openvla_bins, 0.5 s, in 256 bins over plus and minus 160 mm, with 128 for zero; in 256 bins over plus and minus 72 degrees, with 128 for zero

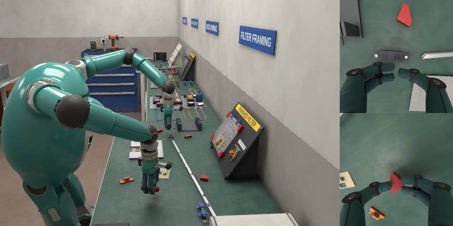R -63 285 1201, 6 90 42, -28 42 -86, 17, tips 0 -18 129, 12 17 130, -12 16 131. L -9 88 1782, 0 95 30, 6 30 -95, 5, tips 0 11 129, 12 -11 130, -12 -10 130. Base. Camera 676, 0 -95 -30

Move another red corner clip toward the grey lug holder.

138 131 118 129 206 153 5 128 128 128 128 128 128 128 128 128 128 128 128 128 128 128 10 128 128 128 128 128 128 128 128 128 128 128 128
